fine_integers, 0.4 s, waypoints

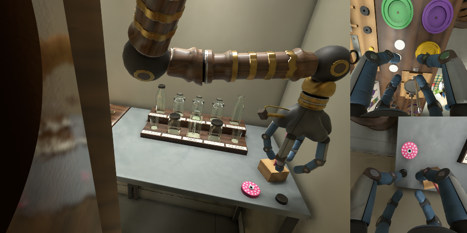R 362 -509 138, 0 1 -100, 73 -69 -1, 52, tips 0 -36 179, 35 0 179, 0 36 179, -35 1 179. L 574 355 167, 0 0 -100, -71 -71 0, 59, tips 0 39 179, 40 0 179, 0 -39 179, -39 0 179. Base. Camera -99 -190 493, 88 3 -47, 7 -99 7
36213,-50928,13791,-28746,-12352,-6,5166,0,-3561,17878,3547,-44,17854,4,3565,17902,-3509,50,17903,57414,35455,16705,29007,-12051,-25,5892,0,3920,17852,3958,-1,17887,-1,-3932,17886,-3933,2,17885,0,0,0

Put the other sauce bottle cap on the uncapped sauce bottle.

34061,-53227,5898,-28615,-12863,-14,5172,0,-3571,17877,3528,-35,17852,5,3553,17906,-3431,50,17870,57417,35483,16700,29009,-12049,-31,5893,0,3942,17861,3994,-1,17899,-1,-3966,17898,-3968,2,17897,4,-3,-2
